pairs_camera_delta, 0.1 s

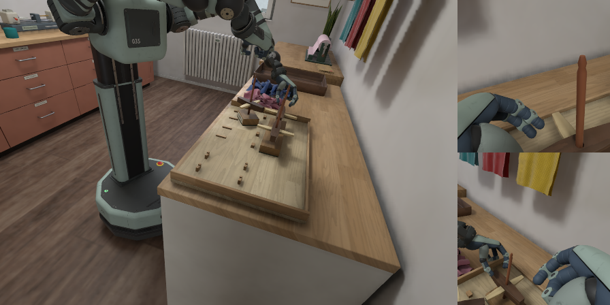R 80 -292 692, -9 31 95, 100 4 9, 18, tips 14 18 91, 14 61 92, 5 36 62, -8 34 55. L 227 -205 928, -28 95 -11, -95 -27 14, 38, tips 13 -14 104, 20 -64 105, 5 -65 105, -8 -34 55. Base. Camera 1255, 12 -81 -57

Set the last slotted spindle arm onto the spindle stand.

R: position x=+0 y=+0 z=+0 grip=+1 thumb thumb_x=+0 thumb_y=+0 thumb_z=+0 index index_x=+0 index_y=+0 index_z=+0 middle middle_x=+0 middle_y=+0 middle_z=+0 ring ring_x=+0 ring_y=+0 ring_z=+0 | L: position x=+5 y=-37 z=-25 rotation rx=+0.1 ry=+0.0 rz=+0.0 grip=+1 thumb thumb_x=+0 thumb_y=-1 thumb_z=+0 index index_x=+0 index_y=+0 index_z=+0 middle middle_x=+0 middle_y=+1 middle_z=-1 ring ring_x=+0 ring_y=+0 ring_z=+0 | base forward=+0 left=+0 turn_left=+0.0
